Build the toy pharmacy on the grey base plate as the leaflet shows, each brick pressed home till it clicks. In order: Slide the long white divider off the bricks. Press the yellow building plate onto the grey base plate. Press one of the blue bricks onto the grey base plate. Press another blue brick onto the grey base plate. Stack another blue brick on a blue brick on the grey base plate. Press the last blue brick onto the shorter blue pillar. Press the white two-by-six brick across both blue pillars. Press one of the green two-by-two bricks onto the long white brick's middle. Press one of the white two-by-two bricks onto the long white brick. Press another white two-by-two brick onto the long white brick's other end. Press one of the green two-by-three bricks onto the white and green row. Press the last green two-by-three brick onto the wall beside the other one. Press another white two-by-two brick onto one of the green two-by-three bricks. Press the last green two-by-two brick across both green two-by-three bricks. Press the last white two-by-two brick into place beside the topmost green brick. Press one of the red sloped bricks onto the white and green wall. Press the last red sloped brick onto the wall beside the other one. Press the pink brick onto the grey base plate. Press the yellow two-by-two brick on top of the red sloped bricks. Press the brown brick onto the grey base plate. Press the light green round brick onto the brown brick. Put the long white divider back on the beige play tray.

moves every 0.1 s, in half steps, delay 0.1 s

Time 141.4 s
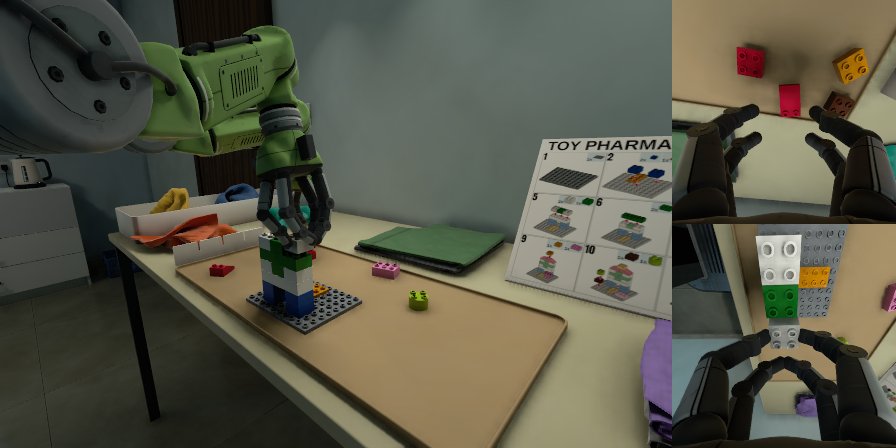C513 R488531361518597483569500572024t519481645i518521645m482504646r482496646e455487300 L481548452508599510418500557055t518535646i518464646m482465646r482535647e419487393

L498518511502492499500
hold
Rt499531484i501455472 L499502498
hold
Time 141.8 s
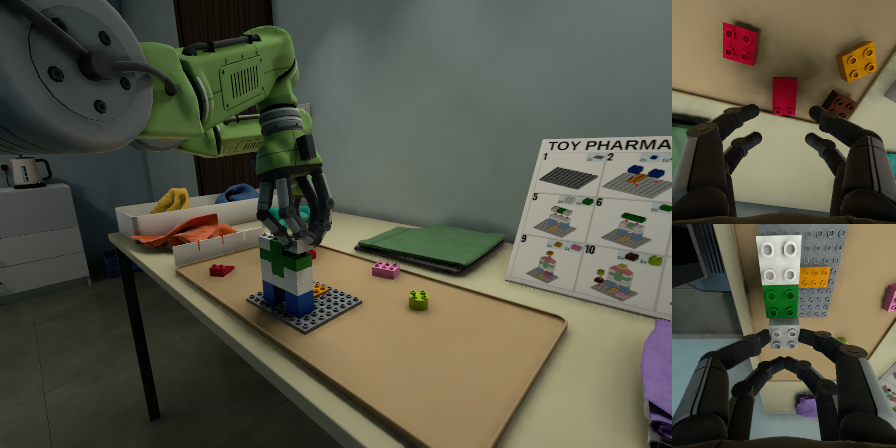C513 R488531361518597483569500572024t519481645i518521645m482504646r482496646e455487300 L481552454507599511415501552055t518535646i518464646m482465646r482535647e420487394

hold
hold
hold
hold
R498498497
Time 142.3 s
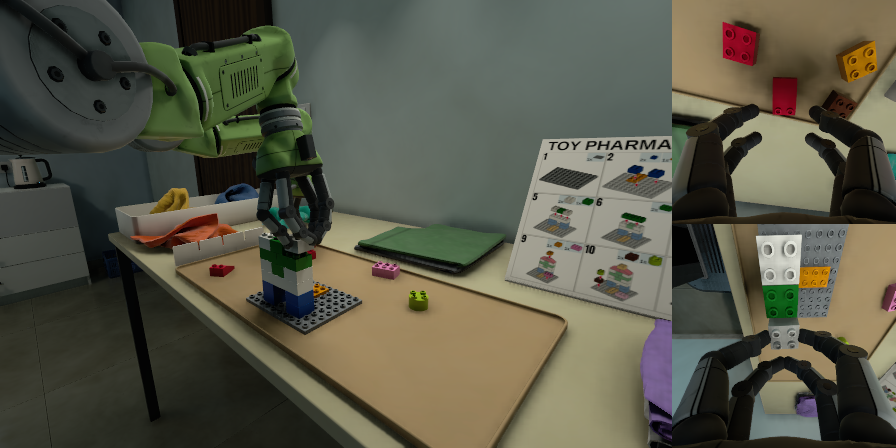C513 R488531361518597483569500572024t518480645i518521645m482504646r482496646e455487300 L481552454508599511415500552055t518535646i518464646m482465646r482535647e420487394

hold
R498500497
hold
hold
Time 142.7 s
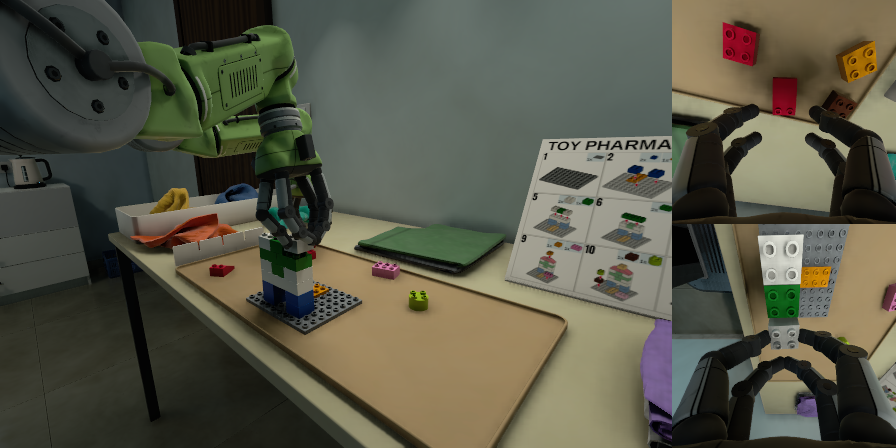C513 R488531361518597483569500572024t518480645i518521645m482504646r482496646e455487300 L481552454508599511415500553055t518535646i518464646m482465646r482535647e420487394

R497500500500502500500 L499514498t500497500i500503500m500503500r500497500
R494502499500504500500 L499528498t500495500i500505500m500505500r500495500
R494504499 L499532498i500505500r500495500
R494504499 L500524500t500495500i500505500m500505500r500495500
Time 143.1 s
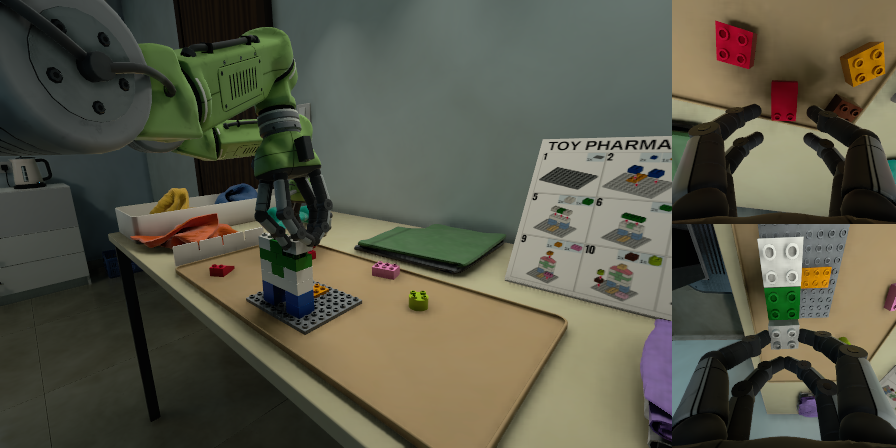C513 R487532361517597483571500571024t518480645i518521645m482504646r482496646e455487300 L481557454507599511415500552047t518531646i518468647m482469647r482531647e420488394

R497504500 L499518498t500495500i500505500m500505500r500494500
R499506498 L498512497t500495500i500505500m500505500r500494500
R498504497 Lt500495500i500505500m500505500r500494500
R498504494 Lt500495500i500505500m500505500r500494500
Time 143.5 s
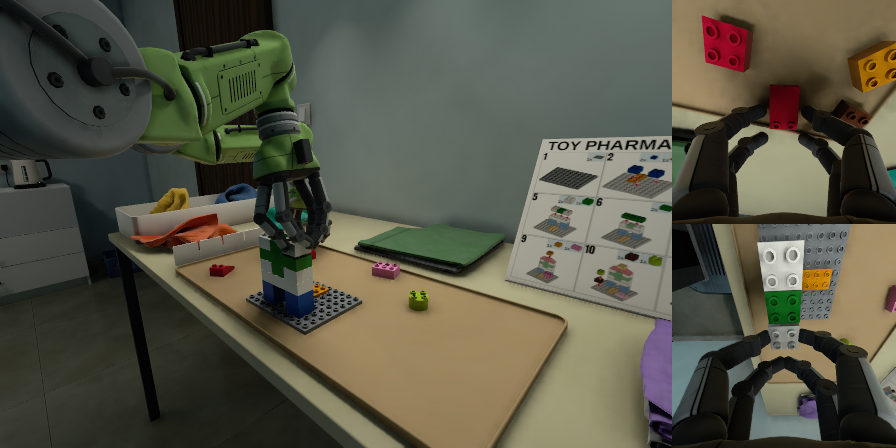C513 R487532361517597483571500571024t518480645i518521645m482504646r482496646e455487300 L481559454507599511415500552035t518525646i518474646m482475647r482524647e420488394

R499504496 Lt500495500i500505500m500505500r500494500
R503504498 Lt500495500i500505500m500505500r500494500
R503504500 Lt500501500i500499500m500505500r500494500
R501502502 Lt500501500i500499500m500505500r500494500
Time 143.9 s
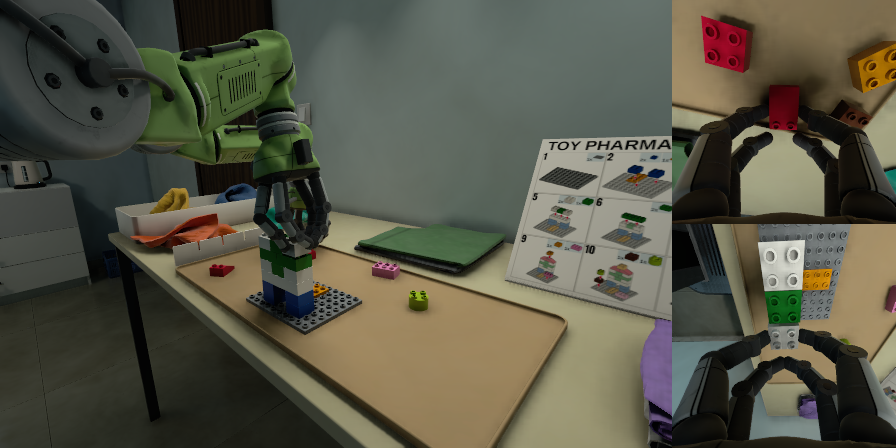C513 R487532361517597483571500571024t518480645i518521645m482504646r482496646e455488300 L481559454508599511415500552029t518522647i518476647m482481647r482517647e420488394

R497502500 Lm500505500r500494500
R496502498 Li500501500m500505500r500494500
R496502495 Lm500505500r500494500
R498504494 Lm500505500r500494500
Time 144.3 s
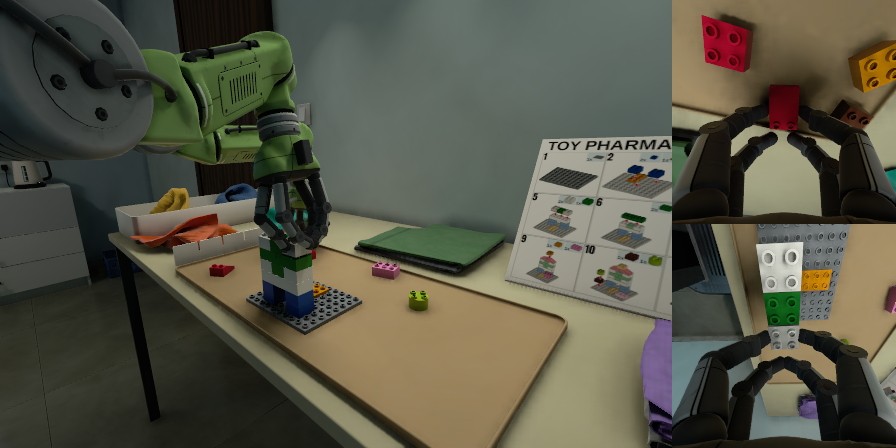C513 R487532362517597483571500571024t517480645i518521645m482504646r482496646e455488300 L481559454508599511415500553031t518523647i518476647m482486647r482510647e420488394

R499508496 Lm500505500r500494500
R500512497 Lm500505500
R499514496t501531484i499456472 Lm500505500
R499516496i499456472 Lm500505500
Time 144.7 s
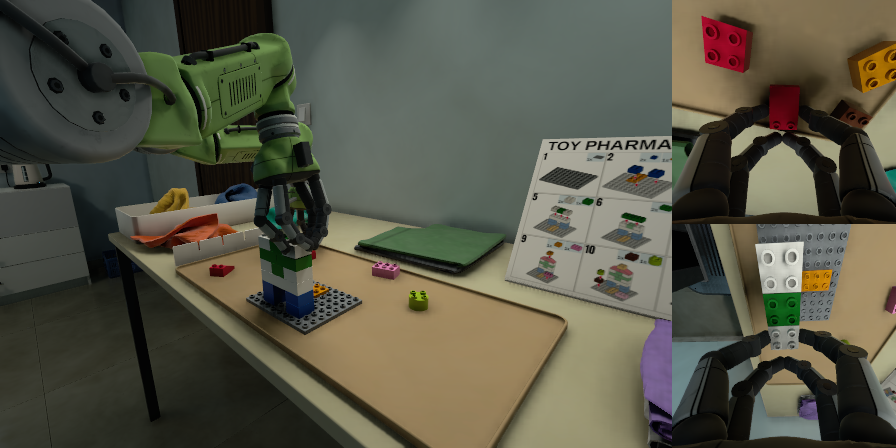C513 R487533362517597483571499571024t518480645i518521645m482504646r482496646e455488300 L481559454508599511415500552031t518523647i518476647m482491647r482506648e420488394

R499516496i499456473 Lt500486495i500520493m500518491r500480489
R499516496i499456473 Lt500473488i500538482m500534477r500464475
Lt500465480i500548469m500543463r500454460
Lt500466481i500546470m500542464
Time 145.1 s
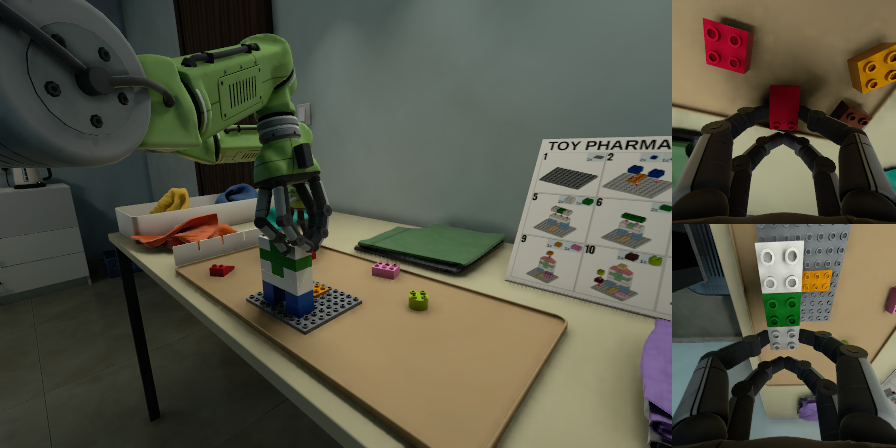C513 R487534362517597484571499571024t518480645i518521644m482504646r482496646e455489300 L481559454508599511415500553025t518520646i518479646m482494646r482503646e420488395

Li500546470
Lm500542465r500456462
Lt500467482i500547470
hold
R498516497 L501500502
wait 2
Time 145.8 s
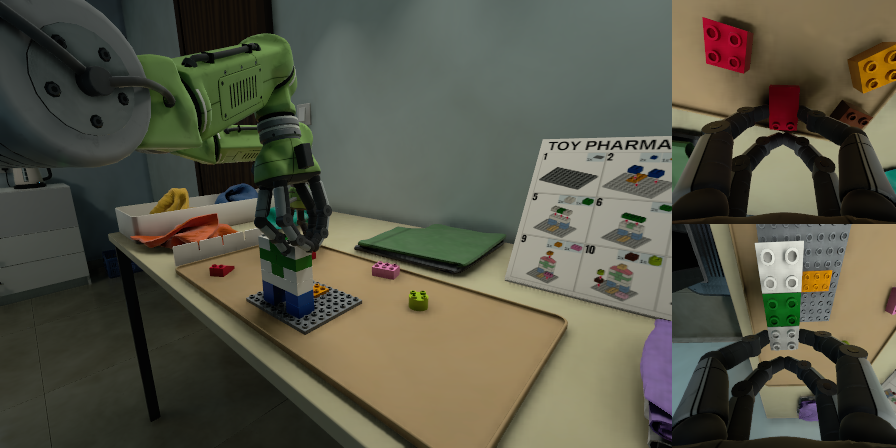C513 R487534362517597484571499571024t518480645i518520644m482504646r482496646e455489300 L481559454508599511415500553024t518519645i518479646m482495646r482503646e421488395

hold
R499510496t500517493i500475490m500474485r500526485
R499504496t500501500i500499500m500499500r500501500
R498502497t500499500i500500501m500501500r500499500
R498500497t500499500i500501500m500501499r500499499
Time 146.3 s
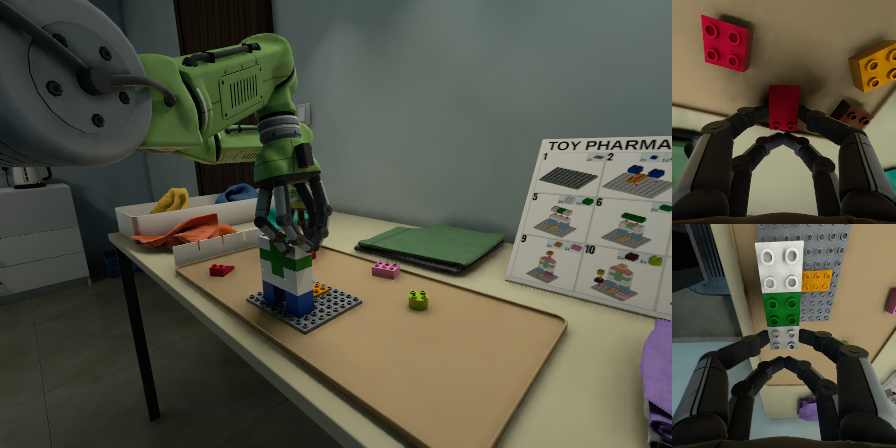C513 R487533362517597483571500571027t518479645i518522645m482506647r482494647e455488300 L481560455508599511415500552024t518519645i518479646m482495646r482503646e420488395

Rt500499500i500501500m500501499r500499499
R499498496t500498500i500502500m500502500r500498500 L500496497
R499490496t500490500i500509500m500512500r500488500 L499488496
R503480498500498500500t500484501i500517501m500523500r500477500 L498476494501498502500
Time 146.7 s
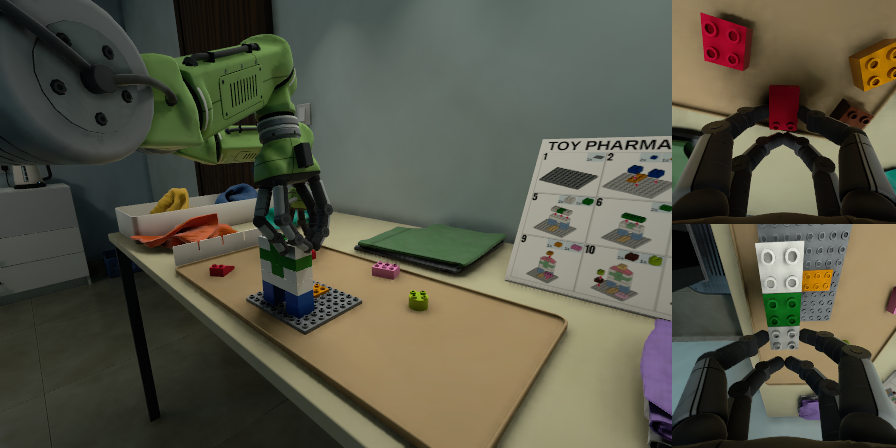C513 R487533361517597483571500571033t518476645i518525645m482509646r482491647e455488300 L481559455508599511415500552024t518519645i518479646m482495646r482503646e420488395

R513470498501492502500t501482501i500520501m500528500r500472500 L497466480501492502500
R525466497501482502500t501484501i500517501m500525500r500475500e504474499 L499460458500482500500e497502490
R539476496502474503500t500491500i500509500e502484499 L498456437500472500500e484510462
R550488498502468503500t500498500i500502500 L497458422500466500500
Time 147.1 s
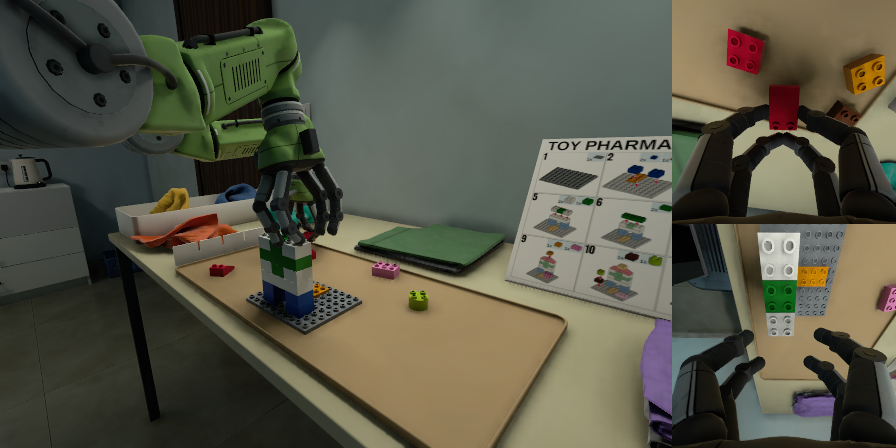C513 R491527361518597485564500577075t519455647i518546647m482538647r482462647e455484300 L481552449506599512411500545024t518519645i518479646m482495646r482503646e418489389

R556502496502464503500t500502500i500498500 L497462415500462500500
R558506497504462502500t500503500i500496500 L499460414500462500500
R558512497504462505500t500503500 L499462414498460501500
R558512497504462505500 L499462414498460501500
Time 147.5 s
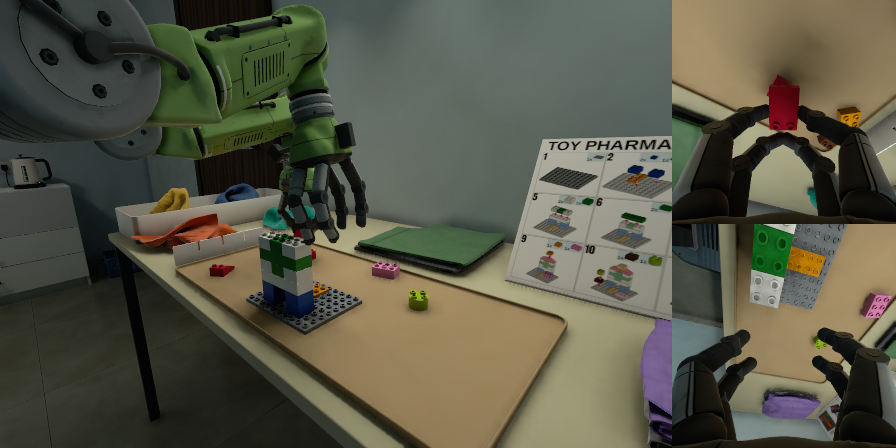C513 R503528361518598491542500591073t518456647i518544647m482542646r482458647e458485300 L480544432503599514402500520024t518519645i518479646m482495646r482503646e414490380

R558514497502462503500 L499460414498460501500
R558512497502462503500 L498460412498462501500
R558512497501462504500 L498460412498462501500
R556512496501462504500 L498460412498460501500
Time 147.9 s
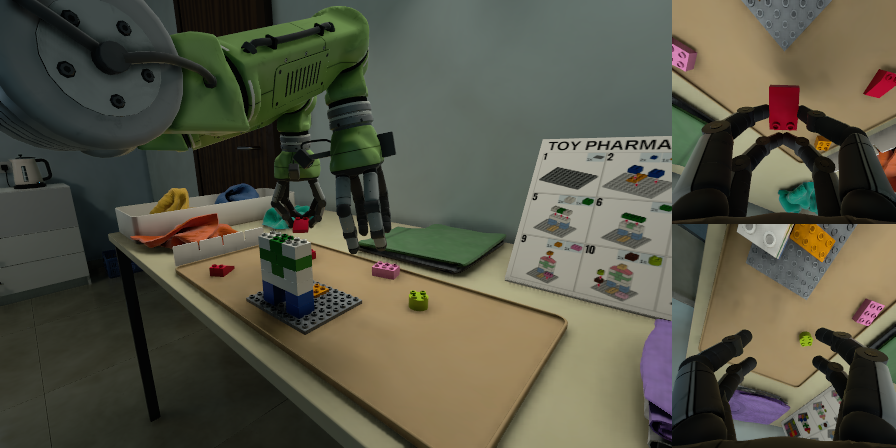C513 R515531361515599497516500599070t518457647i518543647m482543646r482458647e462486302 L480535414499599515400500492024t518519645i518479646m482495646r482503646e411487373

R556512496501462504500 L499460414499460498500
R558512497502464503500 L499462414499460498500
R558512497500464503500 L499466414498460501500
R556512498500462503500 L499470414498460501500
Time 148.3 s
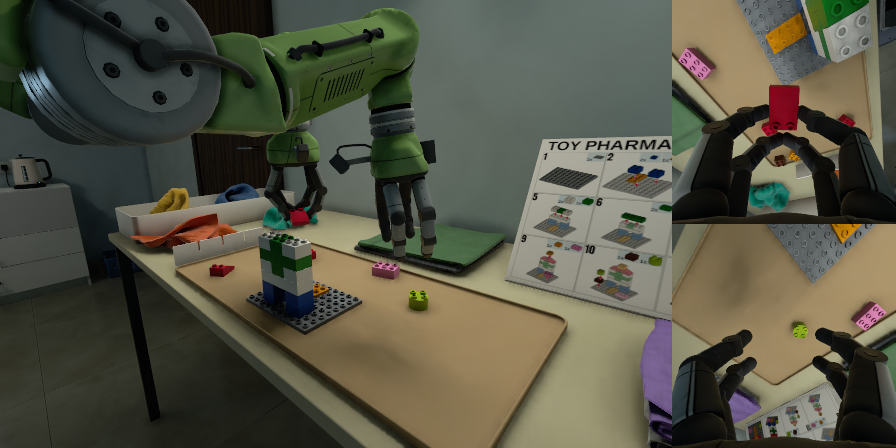C513 R527534361511599501489500599070t518457647i518543647m482543646r482458647e468485306 L480527397496599514407501464024t518519645i518479646m482495646r482503646e410482368

R556510498500462503500 L496478414498460501500
R558512497500462503500 L497484415498462501500
R558510497498462504500 L497488422498466501500
R556512498498462504500 L499492434497470500500
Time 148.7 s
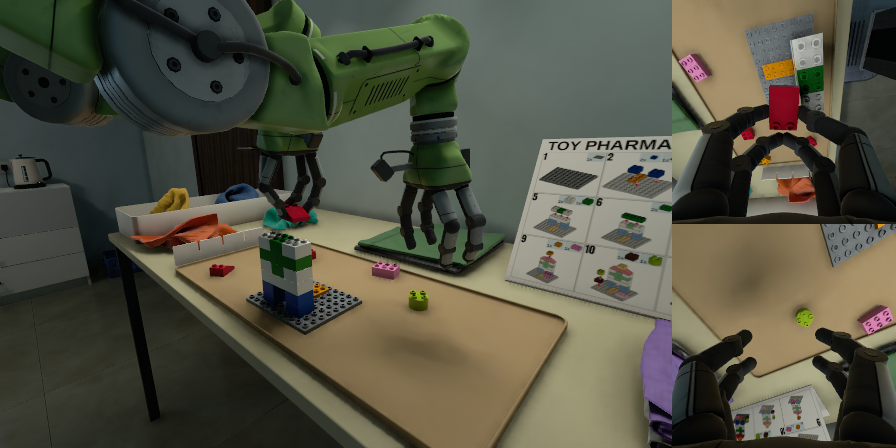C513 R540537360507600503462500592070t518457647i518543647m482543646r482458647e477483310 L480523379492599512420501440024t518519645i518479646m482495646r482503646e409475364

R556512498498464504500 L496506451497476500500
R556512498498464504500 L497518465498484501500
R557510500497462502500 L497522482500492500500
R557510500498462501500 L498516494
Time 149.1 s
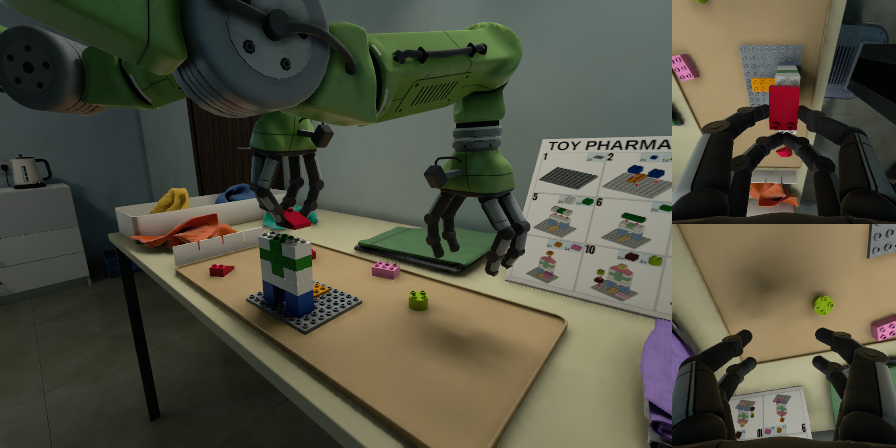C513 R552540360503600503439500579070t518457647i518543647m482543646r482458647e488478314 L479525370490599510430500429024t518519645i518479646m482495646r482503646e409474362

R554510500498464501500 L497510500
R549510499497468502500 L497506500497500500500
R540512498497472500500
R532514499497478500500 L497500500500500500500
